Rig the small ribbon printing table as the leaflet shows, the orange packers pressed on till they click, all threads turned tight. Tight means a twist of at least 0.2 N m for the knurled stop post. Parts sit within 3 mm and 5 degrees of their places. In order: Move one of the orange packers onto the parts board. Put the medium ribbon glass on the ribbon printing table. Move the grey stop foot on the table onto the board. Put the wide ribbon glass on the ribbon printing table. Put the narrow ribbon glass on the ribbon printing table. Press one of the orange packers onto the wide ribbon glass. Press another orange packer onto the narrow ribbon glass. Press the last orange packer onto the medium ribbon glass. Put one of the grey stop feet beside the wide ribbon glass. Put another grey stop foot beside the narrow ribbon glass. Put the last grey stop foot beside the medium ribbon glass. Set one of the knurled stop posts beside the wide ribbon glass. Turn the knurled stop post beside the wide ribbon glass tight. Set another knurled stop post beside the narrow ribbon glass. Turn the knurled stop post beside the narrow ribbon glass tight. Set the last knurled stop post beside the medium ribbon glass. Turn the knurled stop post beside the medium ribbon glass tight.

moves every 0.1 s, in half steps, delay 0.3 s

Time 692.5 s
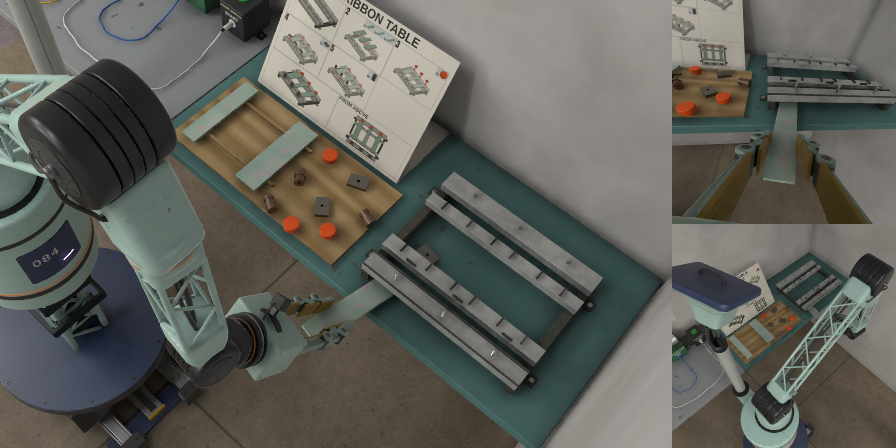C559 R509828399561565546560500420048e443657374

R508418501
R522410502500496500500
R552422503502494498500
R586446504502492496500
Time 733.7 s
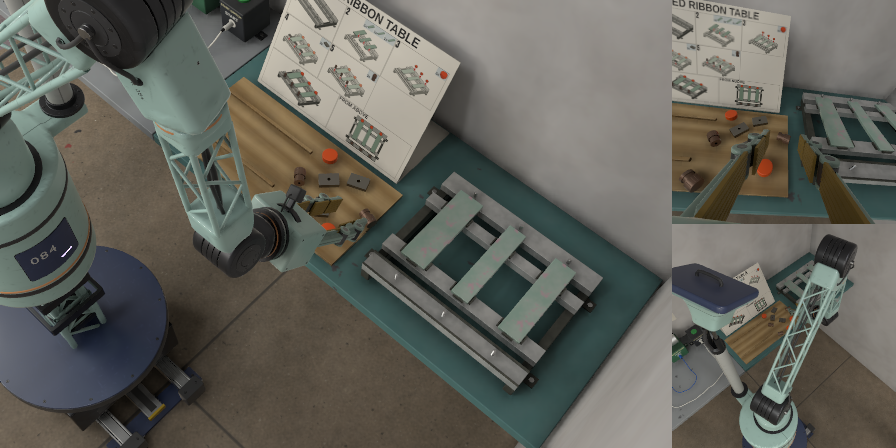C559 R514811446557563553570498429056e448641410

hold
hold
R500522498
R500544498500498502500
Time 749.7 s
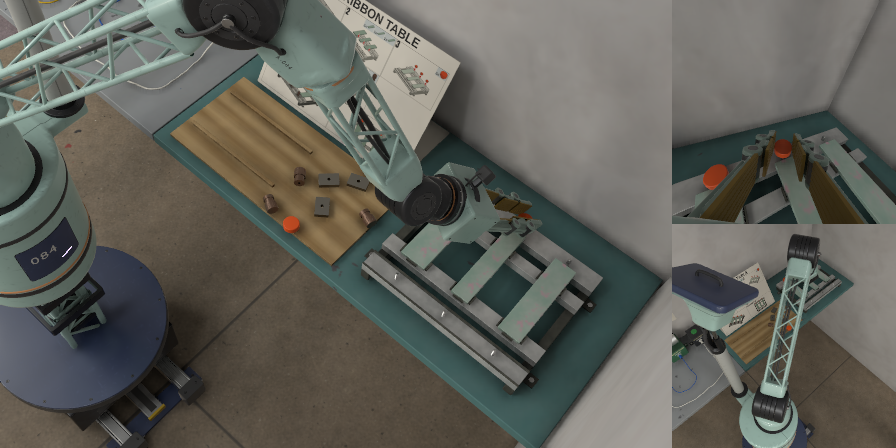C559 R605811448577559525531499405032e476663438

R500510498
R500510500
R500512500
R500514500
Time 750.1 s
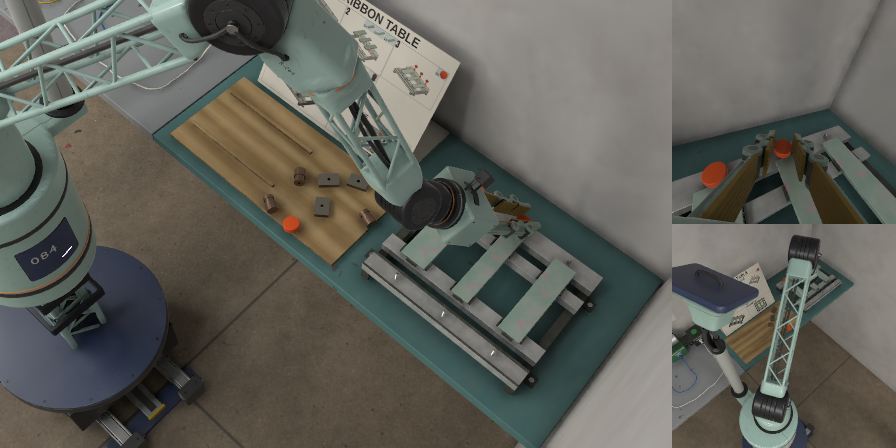C559 R605814448577559525531500405032e477664438

R500518500
R500522500
R502500500500500500500
R500500500500500504500
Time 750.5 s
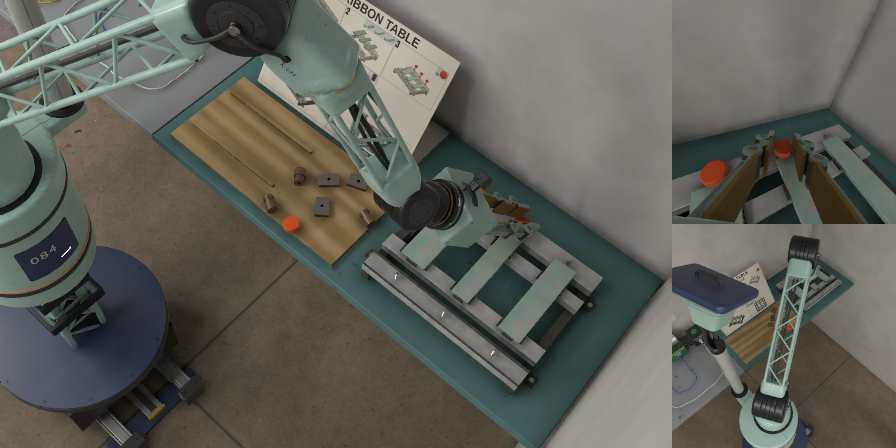C559 R605814448577558525531499405032e478665438

hold
R500500498
hold
hold
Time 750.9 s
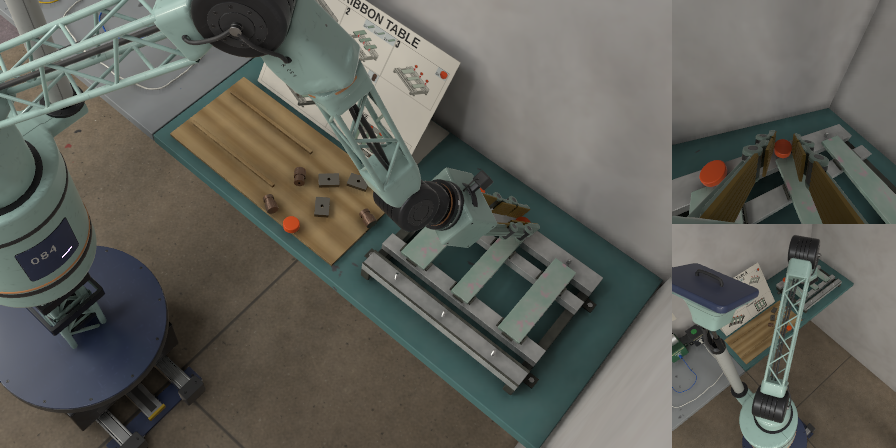C559 R605815449577559525531499405032e478665438

R500500500
hold
hold
hold
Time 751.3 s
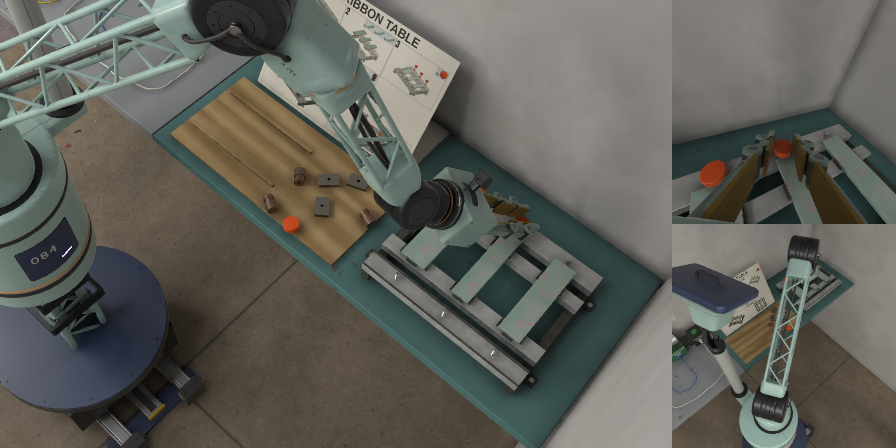C559 R605815448577559524531499405032e478665438

R500500500500500500514
hold
hold
hold
R500500500
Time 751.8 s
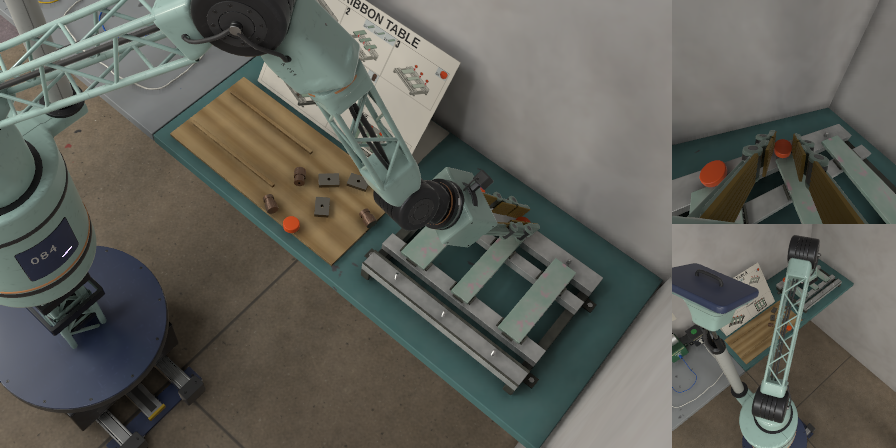C559 R605815448577559524531499405032e478665438

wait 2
R492474499500500502509
R480452500500498502500
R442452500500492500500
R407476501500486500500
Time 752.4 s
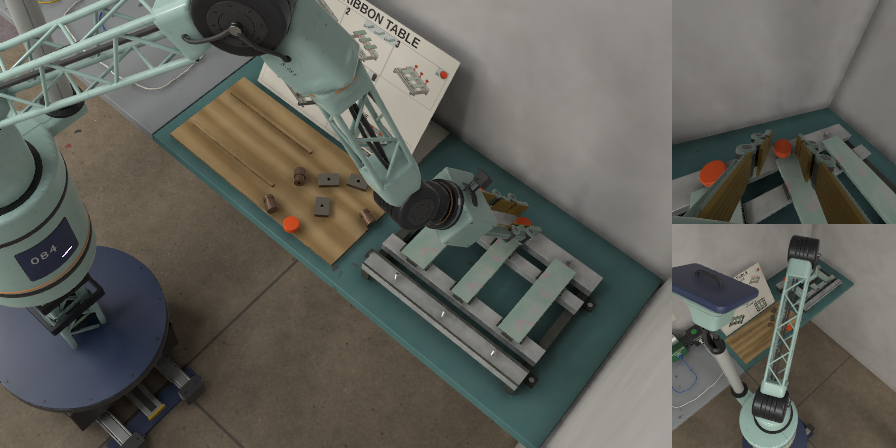C559 R605815448577559524531499405047e478665438

R385490501502480500500
R379496502502474500500
R377504504504470500500
R375502504504470500500
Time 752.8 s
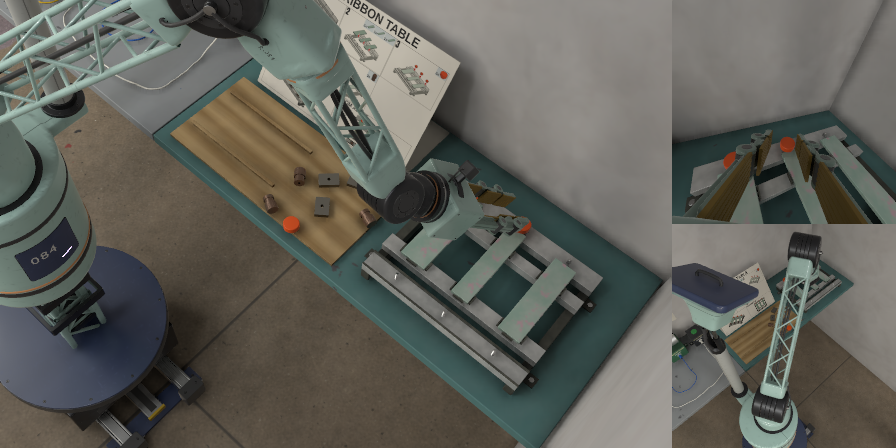C559 R594807448576559527535498406047e470655437

R375502504504468502500
R377502504504464502500
R375502504506464503500
R373504504506464503500
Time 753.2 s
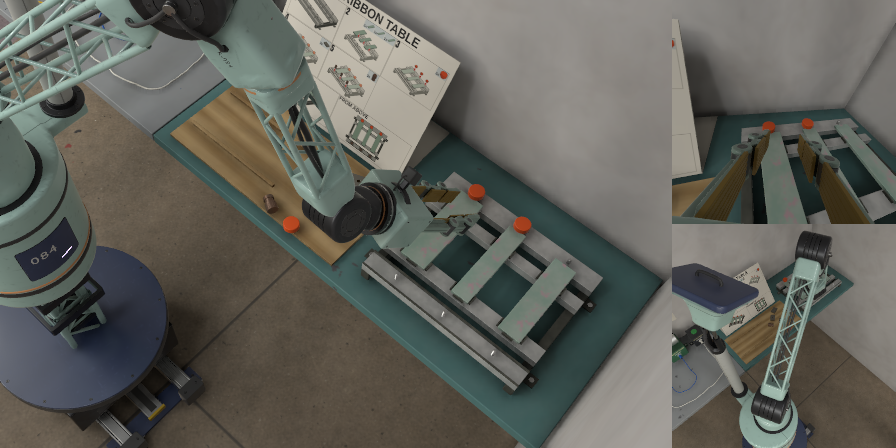C559 R568806449571558540550498413056e462649428

R375504504504464502500
R375502502504464502500
R373502504506464503500
R375502504506466503500
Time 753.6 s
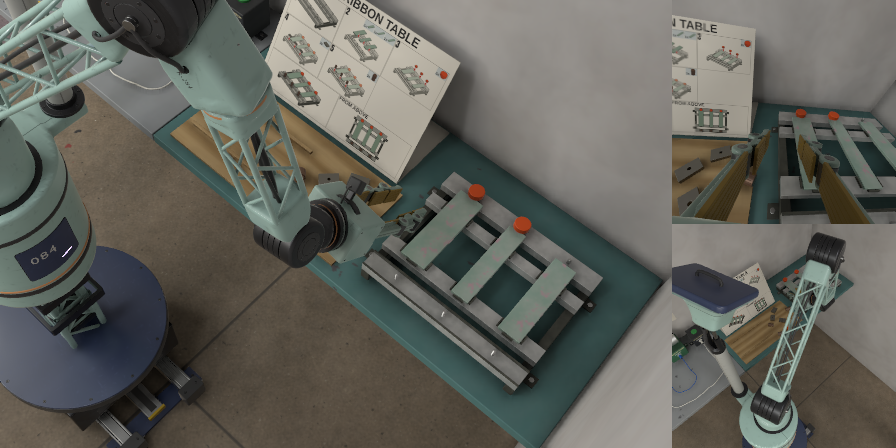C559 R541806450561557555568498426056e455645417

R381504502504470502500
R385506503504472502500
R397512504504474504500
R413522502504478504500
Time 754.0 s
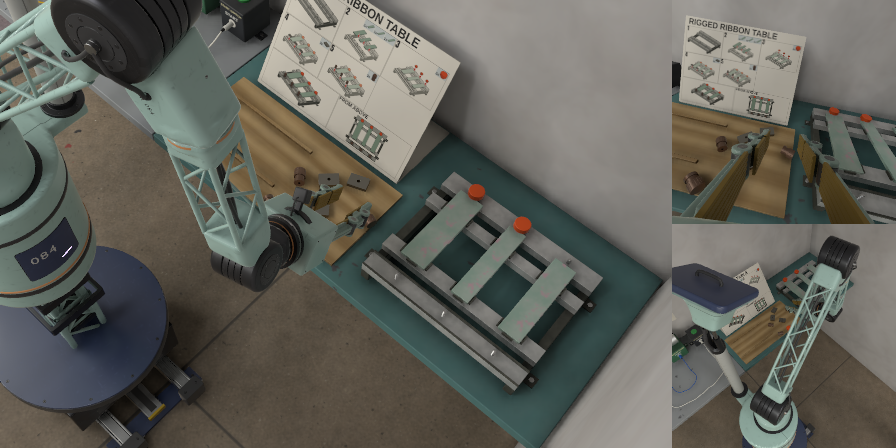C559 R515806450549556567582498443056e449644406

R443536503502484504500
R474544499502490502500
R494532501
R498512500
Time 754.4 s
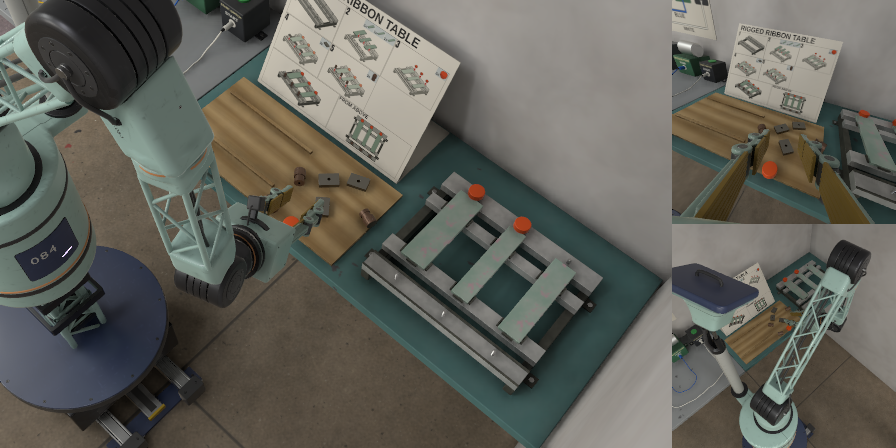C559 R493808451538555574589498455056e445645397

hold
hold
R502526500500498502500
R500548500
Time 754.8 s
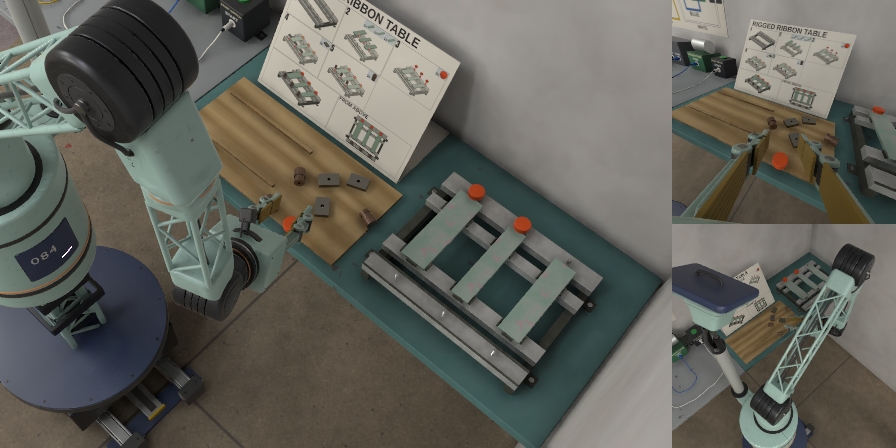C559 R490814450535554577591499459056e449651393

R502558498500498502500
R498546498
R498528500
hold
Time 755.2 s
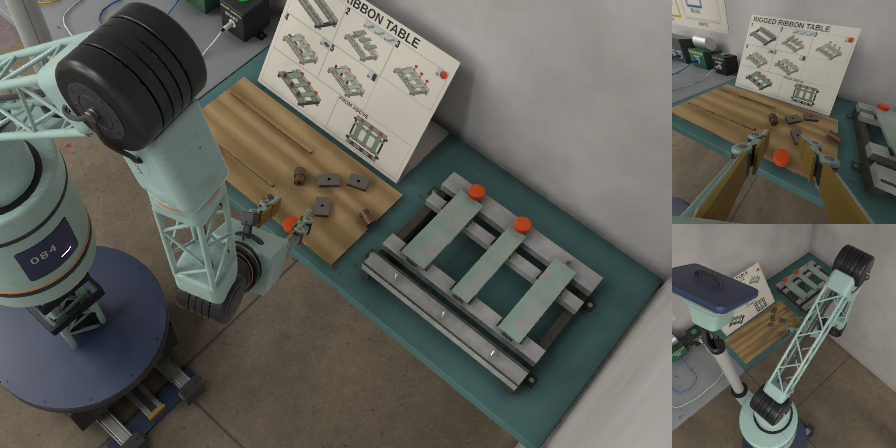C559 R490819451534555577592500460056e452656391

hold
hold
R500500500500500500465
hold
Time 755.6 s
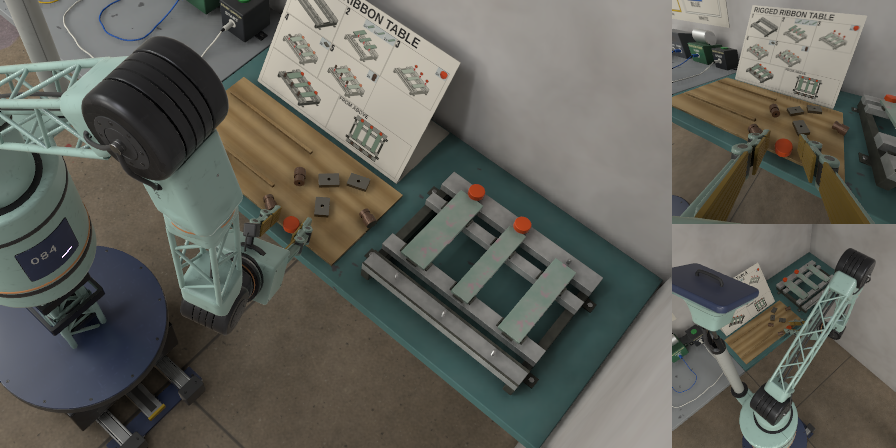C559 R489826450533554577592500461056e456662388

hold
hold
hold
hold
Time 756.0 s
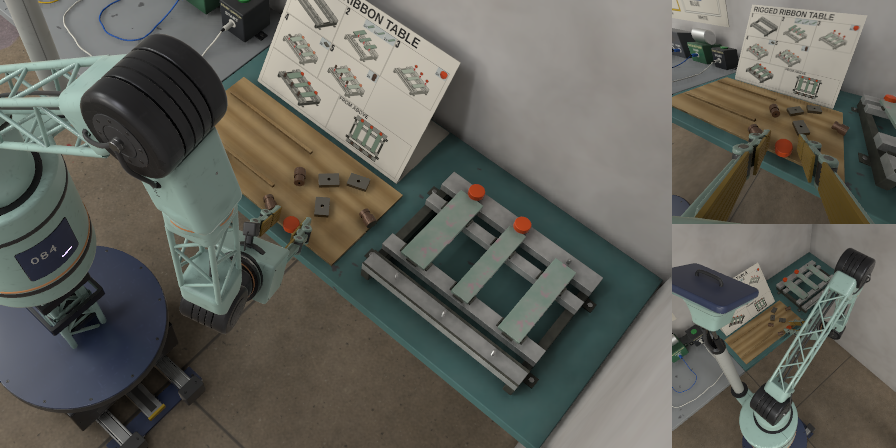C559 R489826450533555577592500460048e456662389

hold
hold
R500472500
R504440500500502500500
R514418497498508502500
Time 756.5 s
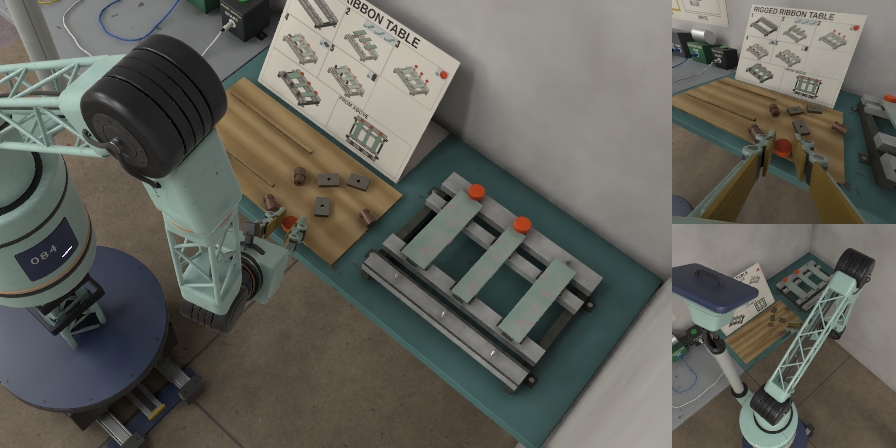C559 R489826450533555577592500460032e456661389

R534416497500512500500
R567434493502516500500
R598460485502520498500
R618484481502522496500
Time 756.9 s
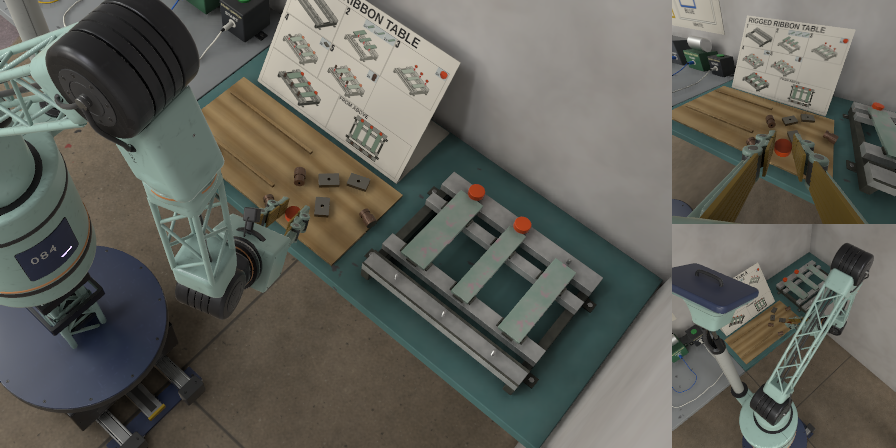C559 R492813450536556575590500457032e449651394

R625496480500526496500
R627502480500532496500
R626500482498534496500
R627500480498536496500
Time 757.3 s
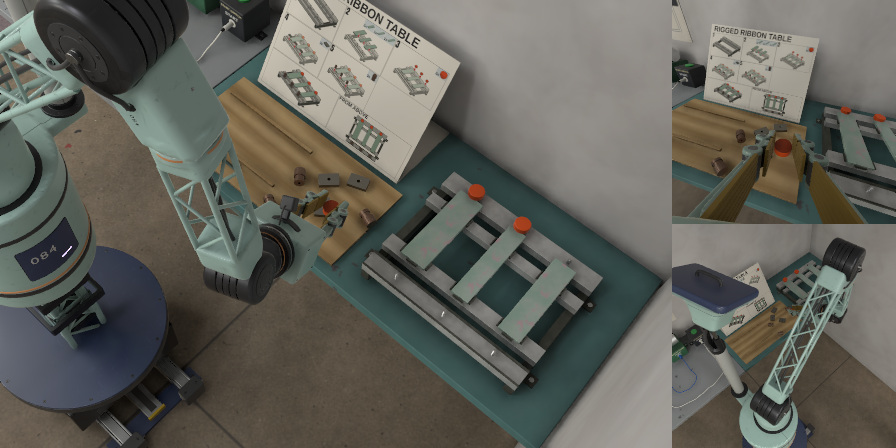C559 R513805447544556570584502446032e446643403

R629502480498536496500
R629502478498536496500
R627502478496536496500
R627500480496538496500
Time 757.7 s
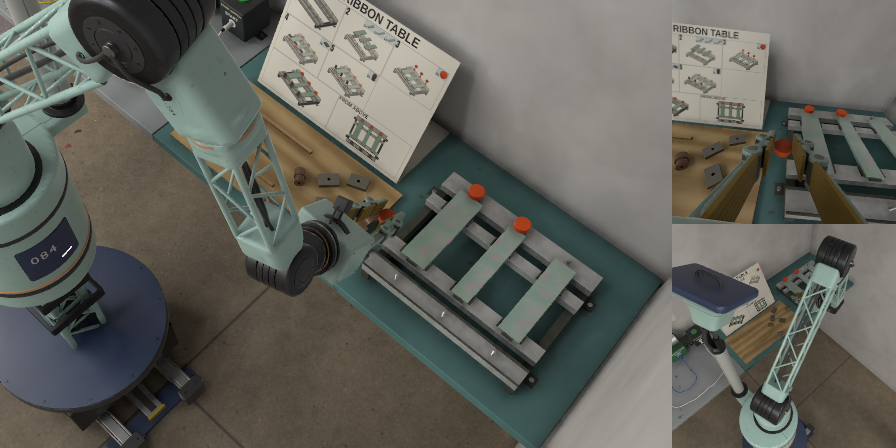C559 R540805443557556560571502430032e453646409

R627502480496538496500
R627502480496536496500
R627502480496534498500
R627502480496534498500
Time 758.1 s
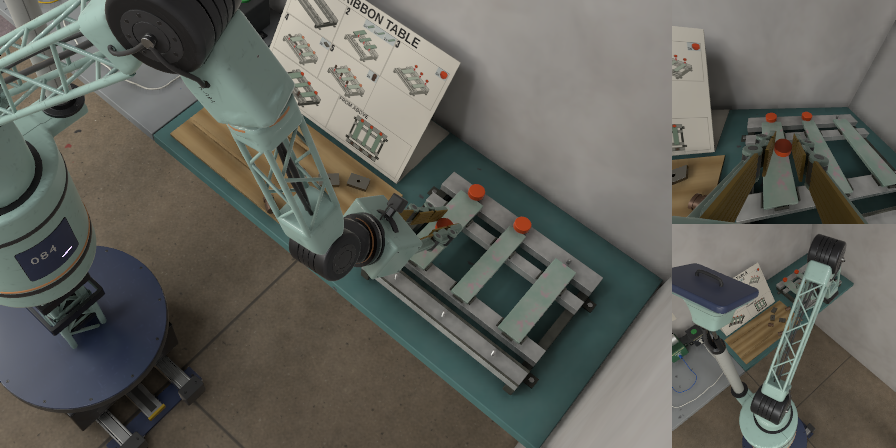C559 R567805439570556545553502415032e460650417

R627502480496534498500
R624500482496532496500
R618502483496528496500
R612504483496526496500
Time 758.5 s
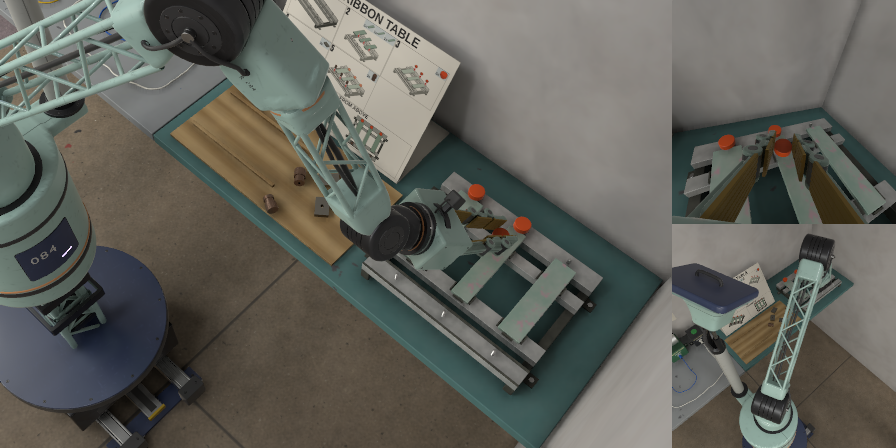C559 R593805435577556529535502406032e468656425

R598512485496522498500
R571522489498516496500
R543532494498510496500
R520522496
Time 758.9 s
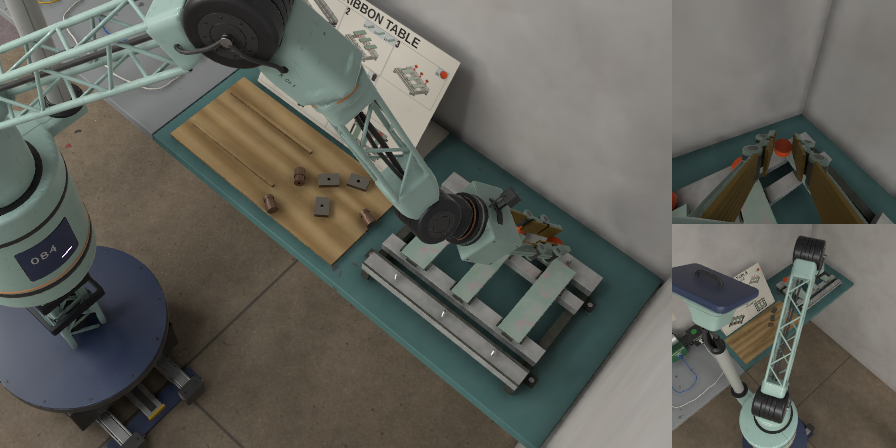C559 R618806432581556515518501402032e476664432

R506512499
hold
hold
hold
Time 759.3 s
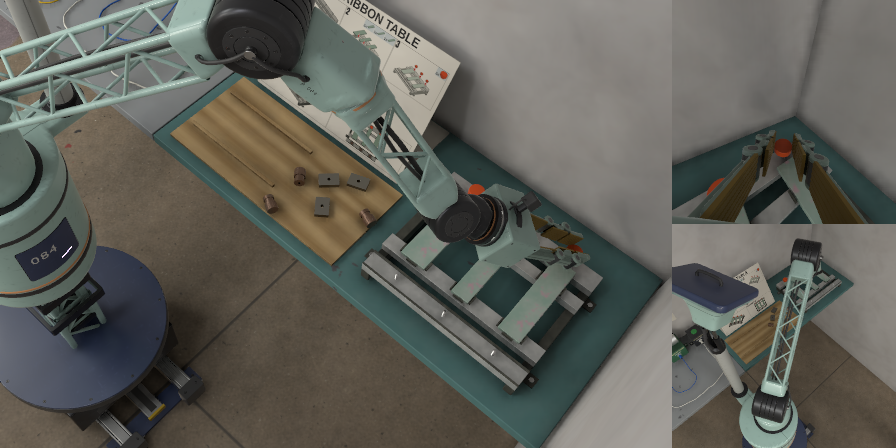C559 R626810431583555510513500401032e482672435

hold
R500502498
R499506494500500498500
R499508494
R500510496
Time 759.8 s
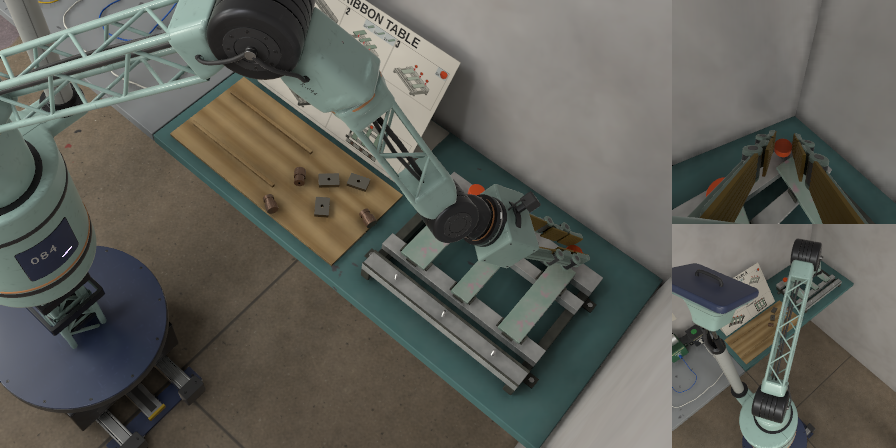C559 R626810430583555510512500401032e483673435

R500510500
R500512500
R500514500
R500512498
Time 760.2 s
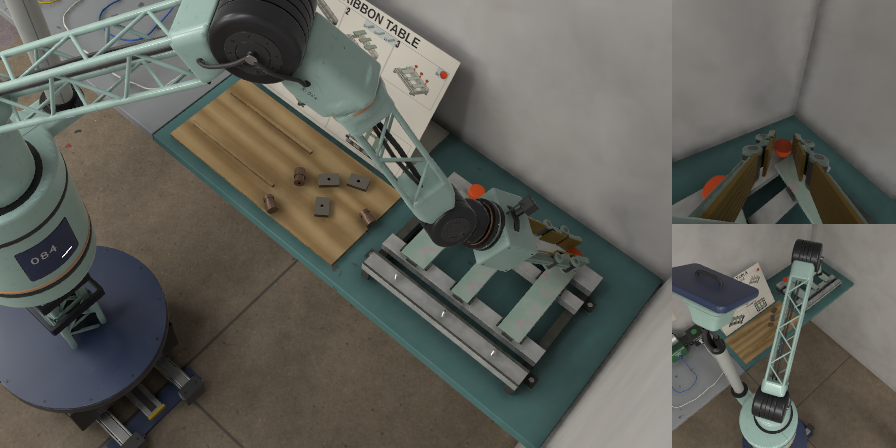C559 R626812429583554510513500401032e483674434

R500510498
R500512498500502500500
R500518500
R500522500
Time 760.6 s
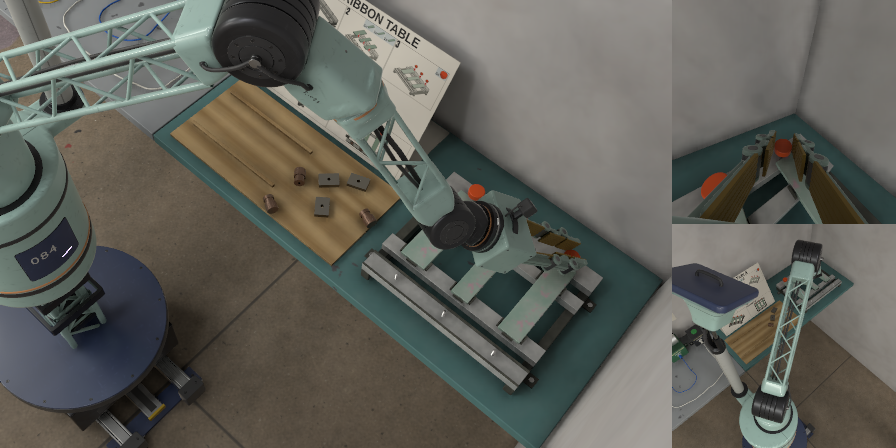C559 R626814430583554511513500401032e484675434

R502502500500500500500
R500498500500502502500
hold
hold
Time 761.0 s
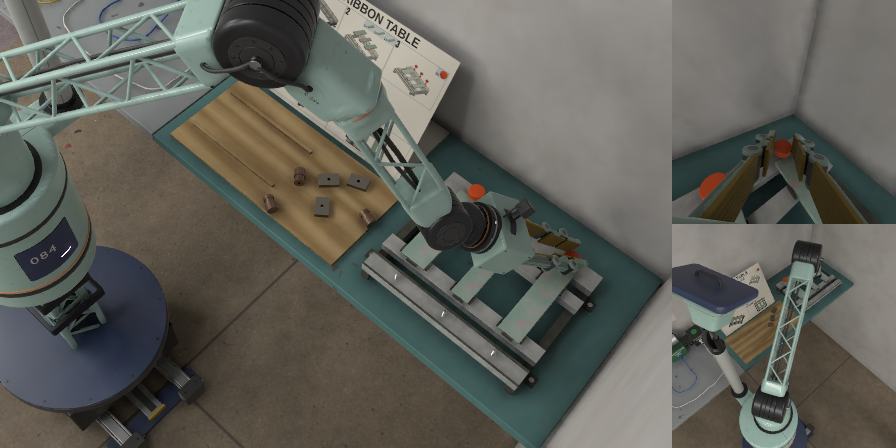C559 R626814429584553510512500401033e484676434

hold
R500496498500500496500
hold
R500498500502498504500
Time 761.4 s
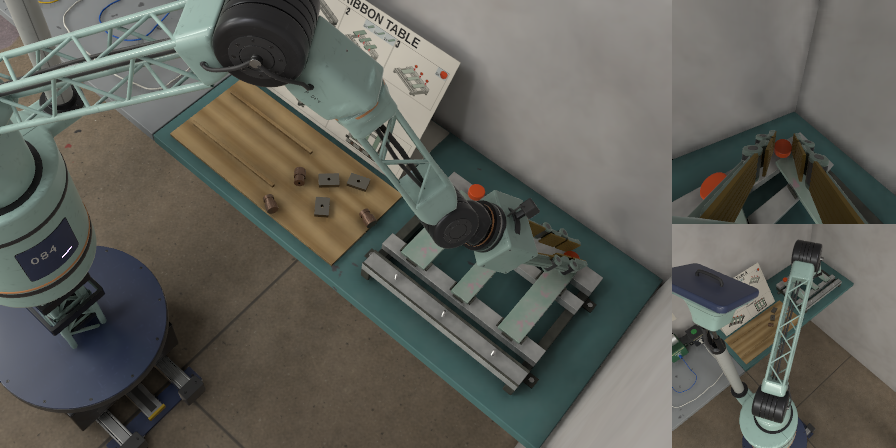C559 R626815430583555510512500401032e484675435

R498500500
hold
hold
R498500498498502496500
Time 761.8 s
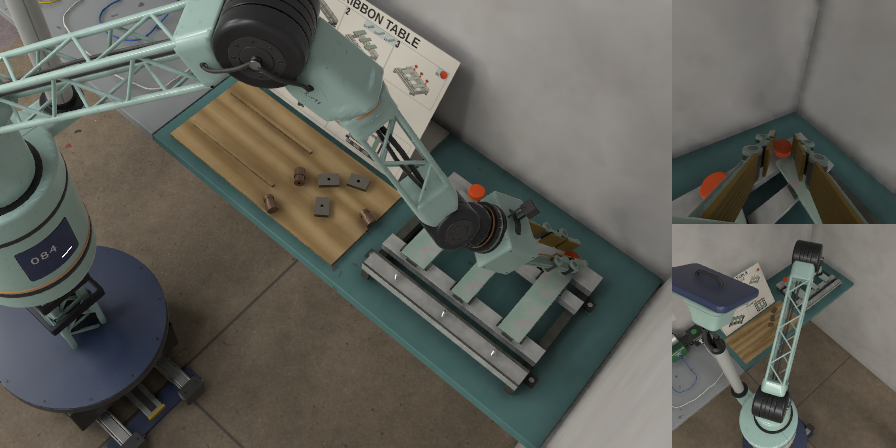C559 R626815430583555510513500401032e484675434

hold
hold
hold
hold
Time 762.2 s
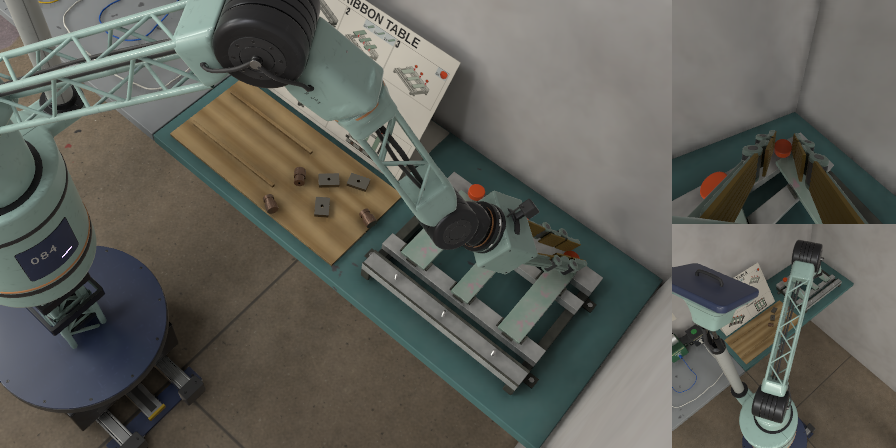C559 R626815430584553509512499401033e485676435

hold
hold
hold
R500500498500500502513
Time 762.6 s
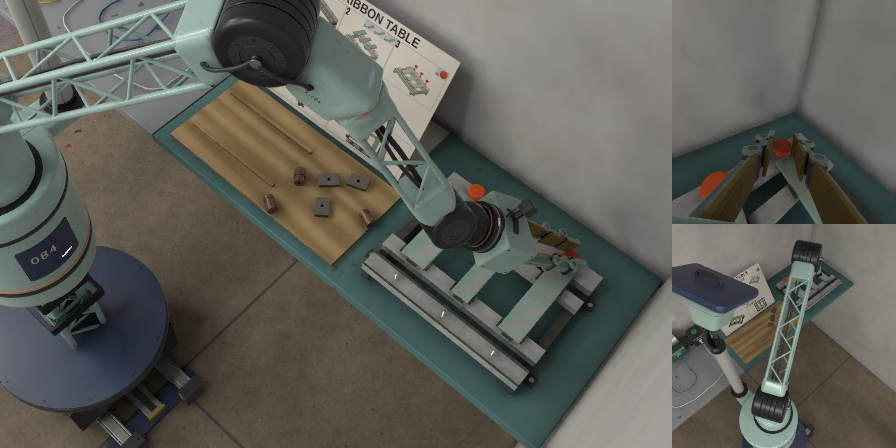C559 R626815430584553509512498401033e485676435

hold
hold
hold
hold
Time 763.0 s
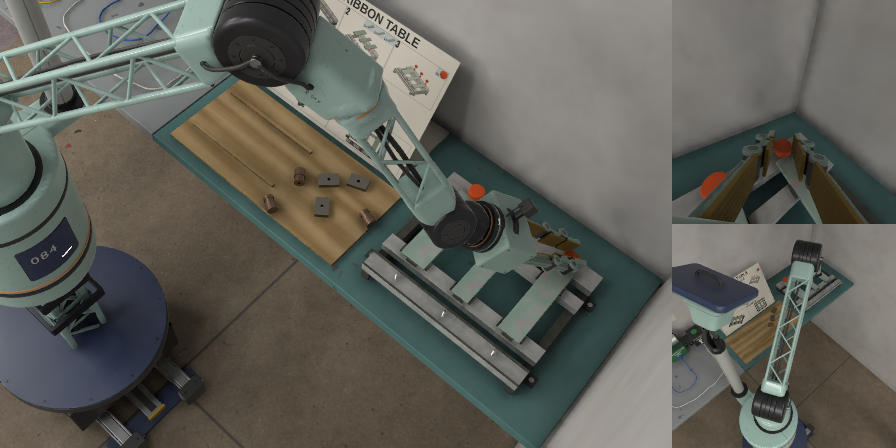C559 R626815430583555510512500401034e484675434

hold
hold
R494474503500498502506
R483452506498492504500
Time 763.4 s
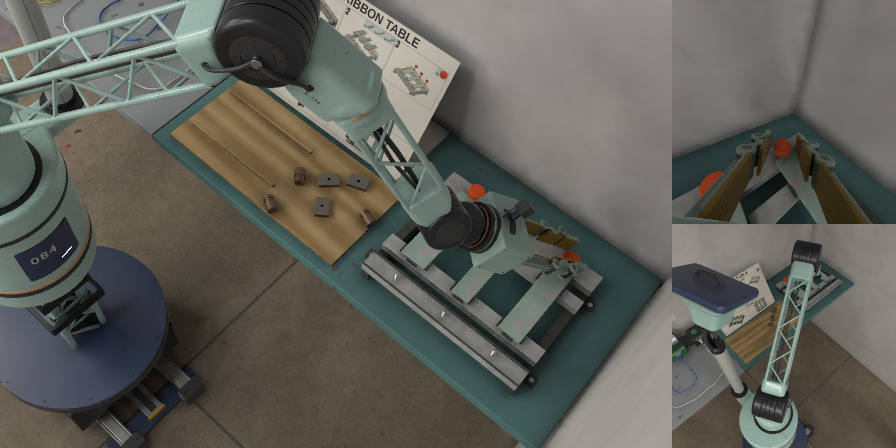C559 R626815429584553509511499401046e484676435

R462452518484474502500
R445476529472454503500
R436492536466442503500
R436494534464438502500
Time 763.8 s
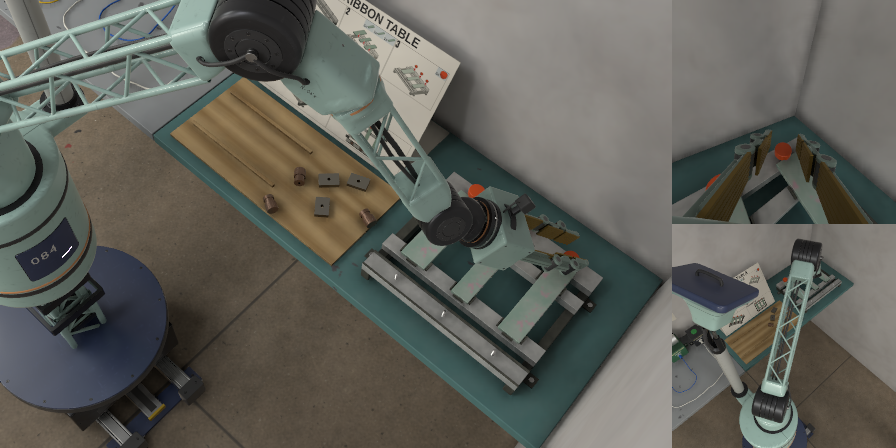C559 R624809430584554510513498401052e482671435

R439500532464436502500
R441500530464434502500
R443502529462432502500
R445504529460430500500
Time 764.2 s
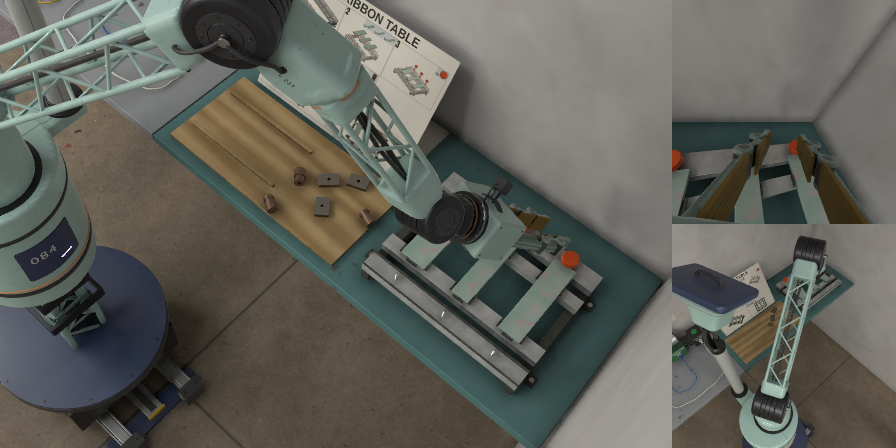C559 R612806437577559525547475416052e476663431

R447502527460430500500
R447500525460430502500
R449502525456428502500
R449504523454428501500
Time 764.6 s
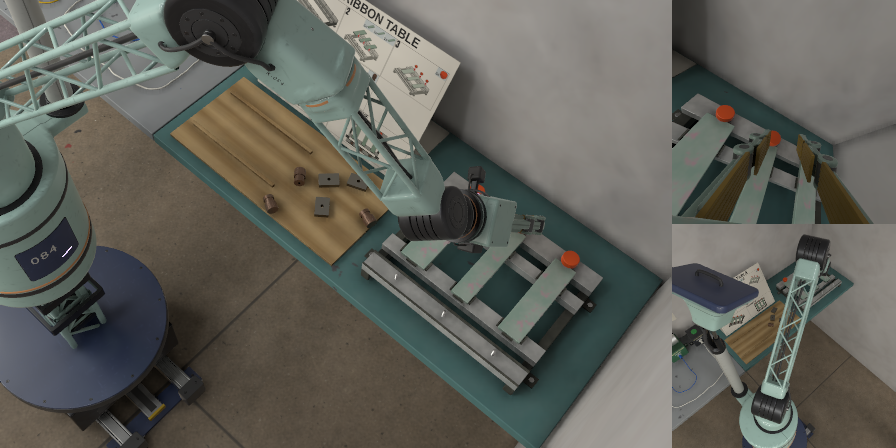C559 R600806443562568539578454457052e472660429

R451502523454428501500
R454502522453428503500
R456500520451430505500
R456502522451432505500
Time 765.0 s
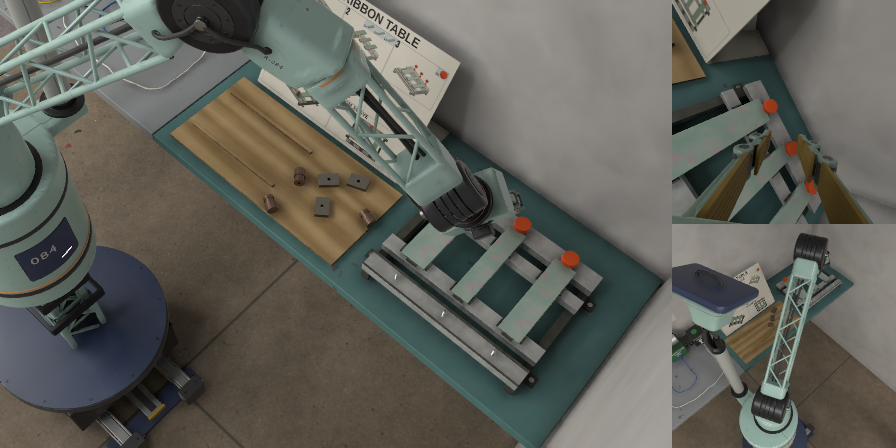C559 R589805448542581542584448516052e470656432

R458502522451432505500
R460500518449432507500
R462498518449432509500
R462498520449434509500
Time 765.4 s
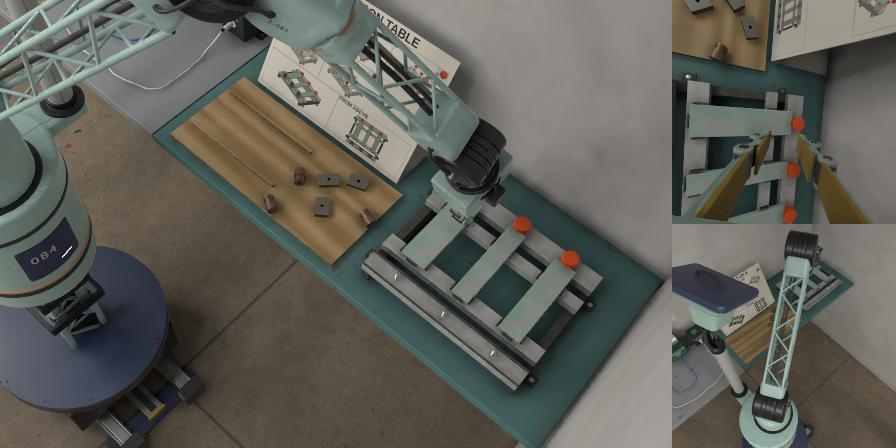C559 R579806453523593529561463570052e469653442

R462500518449434509500
R462500518449434511500
R462500518448434513500
R464498521448434513500
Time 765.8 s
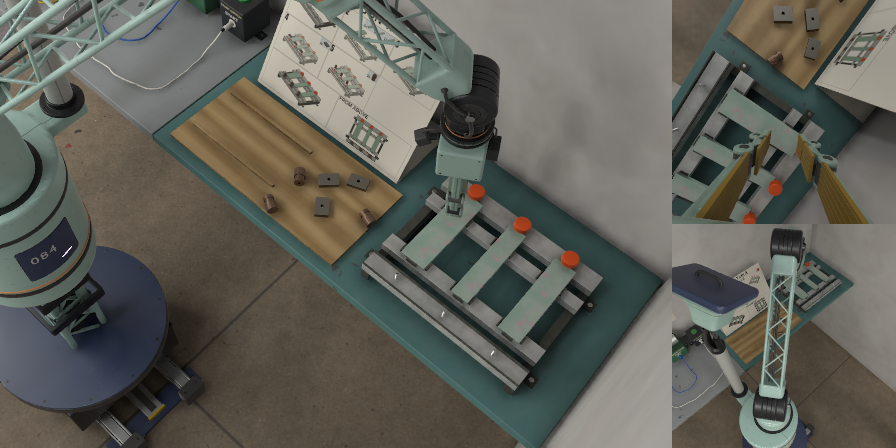C559 R571805457512599504518494598052e467650456

R464496521448434513500
R464498521448434513500
R464500521450434513500
R464498521450432515500
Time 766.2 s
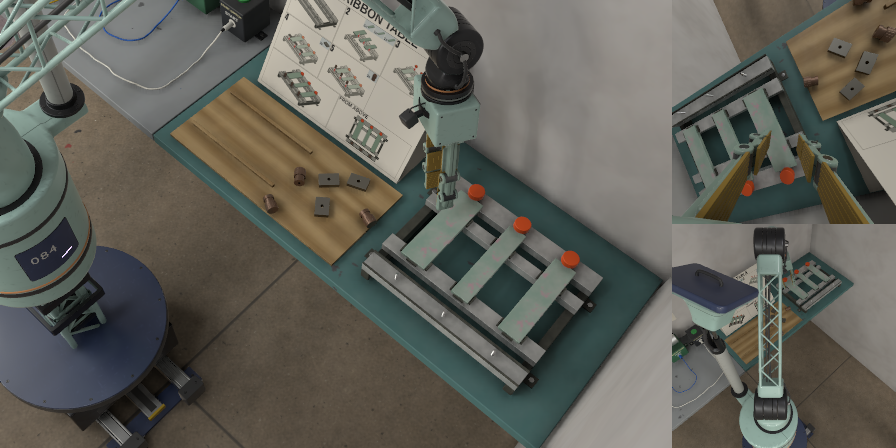C559 R562806461510596475469527591052e465647472

R462496520450432517500
R462498522452432517500
R462498522454432518500
R459498524456430518500
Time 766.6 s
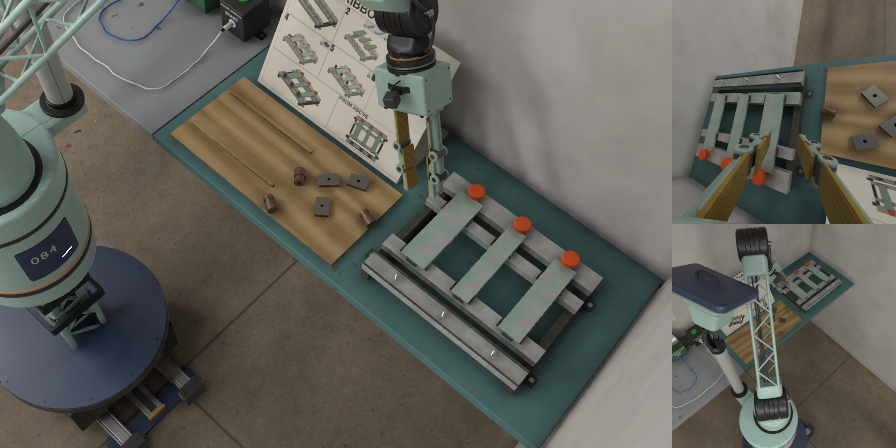C559 R554805465520585451428547551052e460646487

R457500526458430518500
R455500526462432518500
R455500526464434519500
R453502526468436517500
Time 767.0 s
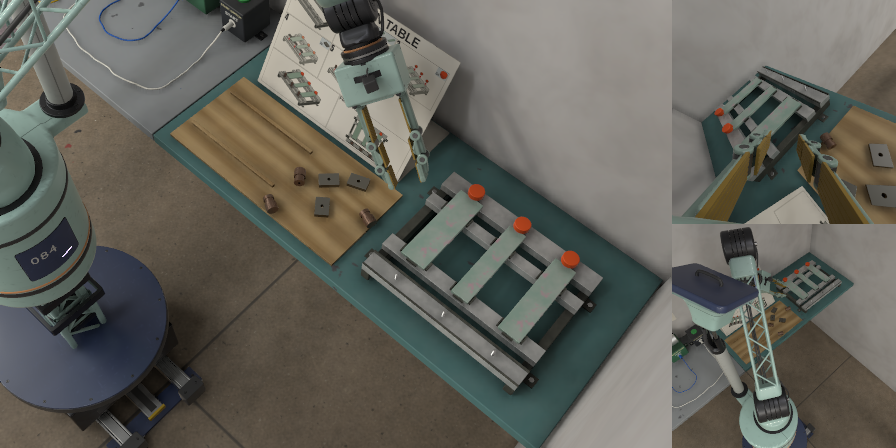C559 R546805469540570441410544492052e455644499

R453504526472438515500
R451506525478442516500
R453512524482446516500
R458520522484450517500
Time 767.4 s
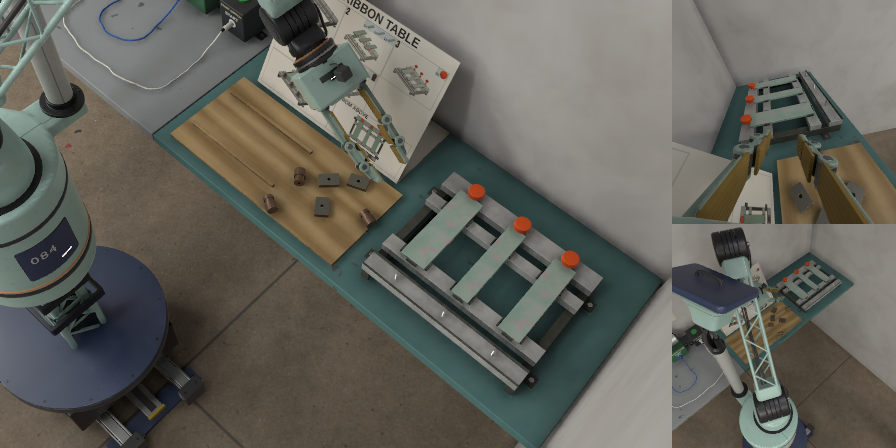C559 R536804475560561449424523439052e450641504

R470532515489462513500
R485542507495476510500
R498538500499488508500
R502518498
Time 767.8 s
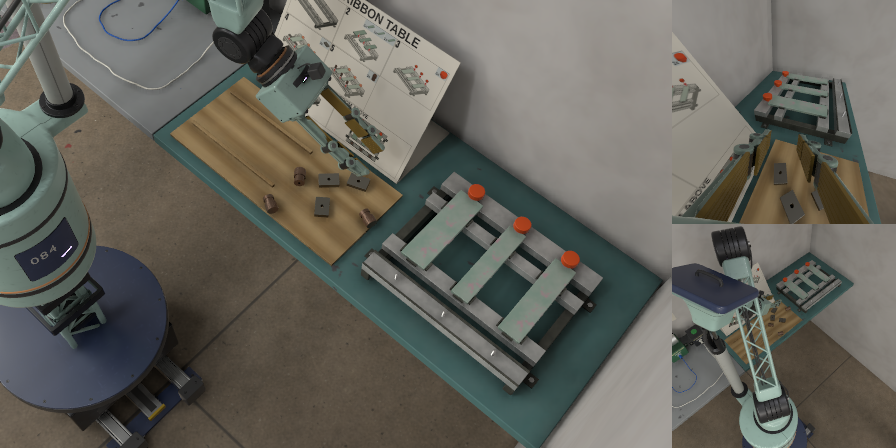C559 R526807481572561467455505411052e448638501

hold
hold
R502504500
R502518502500500498500
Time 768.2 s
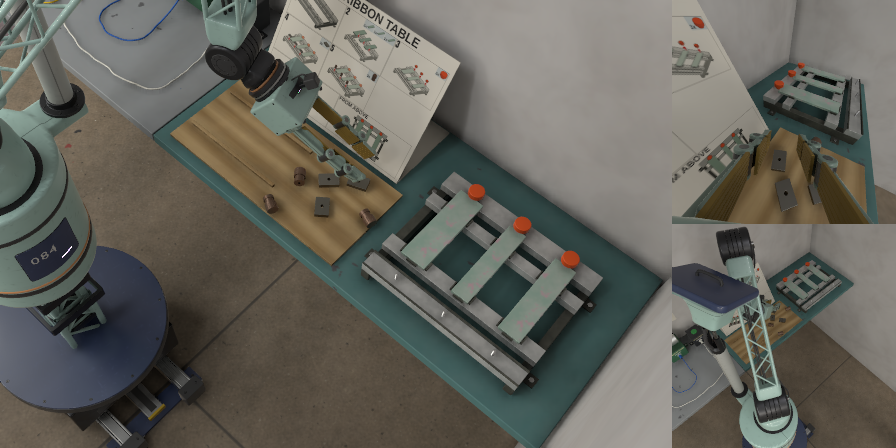C559 R524814481572564473465500406052e453642500

R504534504498502496500
R502544502
R500542502
R500540500
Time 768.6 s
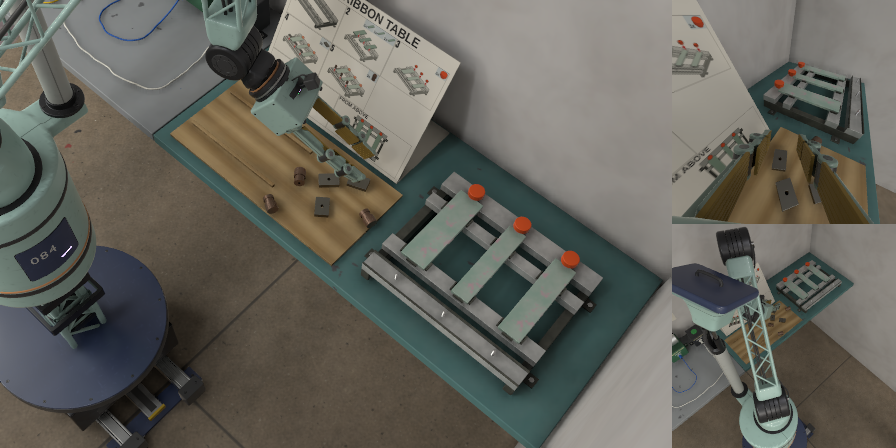C559 R524815482572564473465500406052e454643500

R500536502
R500520500
hold
hold
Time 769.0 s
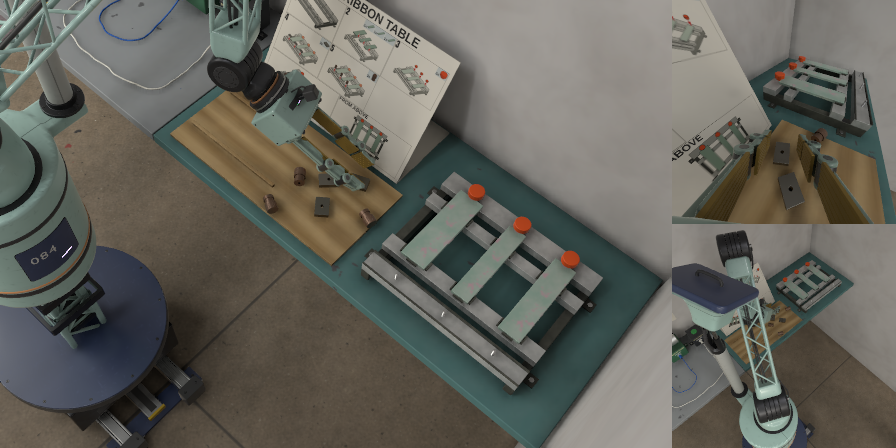C559 R524824482573563472464500407052e462653505

R500500500500500500464
hold
hold
hold
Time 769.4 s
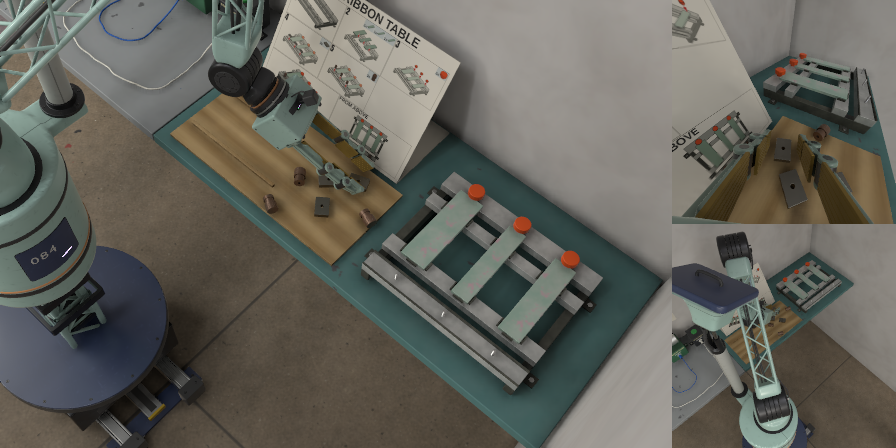C559 R524826482573563472464500407052e464655506

hold
hold
hold
hold
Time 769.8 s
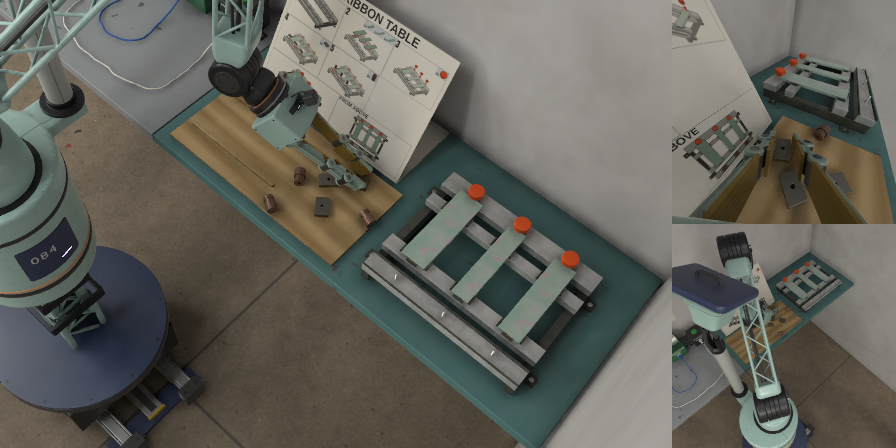C559 R524826482573563472464500407029e464655506

R500472500
R500442498
R499420492502504502500
R506416480502508502500
R515426451500514502500
R522444420498516500500
